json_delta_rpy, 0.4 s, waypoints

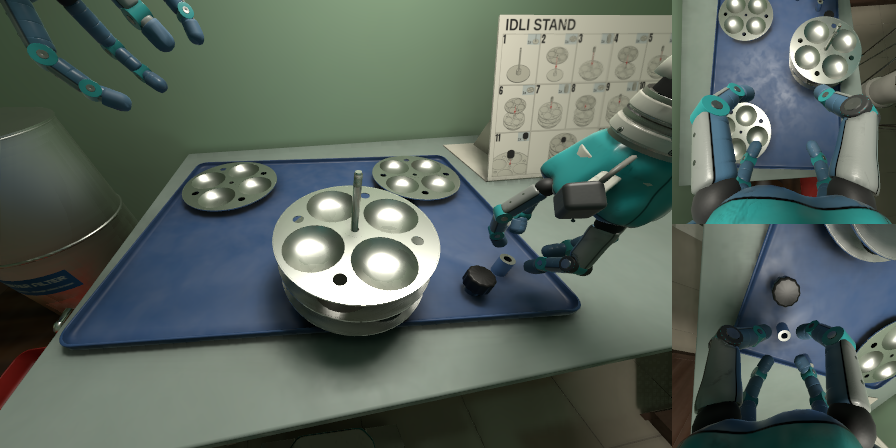R 312 -246 67, 14 6 -99, 94 -33 11, 40, tips 0 -27 123, 27 0 123, 0 27 123, -27 0 123. L 439 135 228, 0 -60 -80, -72 -56 42, 86, tips 0 50 124, 49 0 123, 0 -49 123, -49 0 123. Base. Head -6 42. Camera 159 -9 258, 74 -8 -67, -10 -99 0

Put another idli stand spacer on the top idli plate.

{"right": {"position": {"x": 3.5, "y": -1.2, "z": -29.1}, "grip": 0.22, "thumb": {"thumb_x": 0.0, "thumb_y": 7.4, "thumb_z": 0.0}, "index": {"index_x": -7.4, "index_y": 0.0, "index_z": 0.1}, "middle": {"middle_x": 0.0, "middle_y": -6.9, "middle_z": 0.1}, "ring": {"ring_x": 6.0, "ring_y": 0.0, "ring_z": 0.0}}, "left": {"position": {"x": 0.0, "y": -0.1, "z": 0.1}, "thumb": {"thumb_x": 0.0, "thumb_y": 0.2, "thumb_z": 0.0}, "index": {"index_x": 0.3, "index_y": 0.0, "index_z": 0.0}, "middle": {"middle_x": 0.0, "middle_y": 0.3, "middle_z": 0.0}, "ring": {"ring_x": -0.3, "ring_y": 0.0, "ring_z": 0.0}}}
